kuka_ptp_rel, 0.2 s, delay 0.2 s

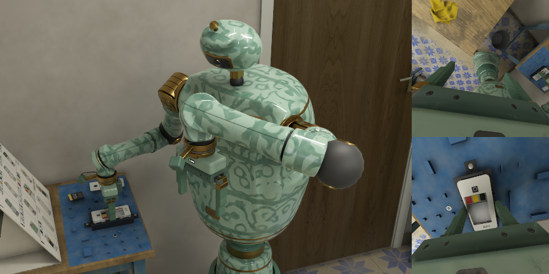R joints -25 33 17 124 78 -119 71, 240 -409 43, 0 0 -100, -43 -90 0, 65. L joints 125 47 -91 118 -104 121 -148, 368 184 436, 0 0 -100, 0 -100 0, 110. Torso joints 357. Base. Camera 1017 880 1074, -62 -64 -45, -72 69 -1

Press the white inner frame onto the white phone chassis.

R: PTP_REL {A1 0.14, A2 -0.28, A3 0.58, A4 0.56, A5 0.90, A6 -1.39, A7 0.59}
R: GRIP(65.2)
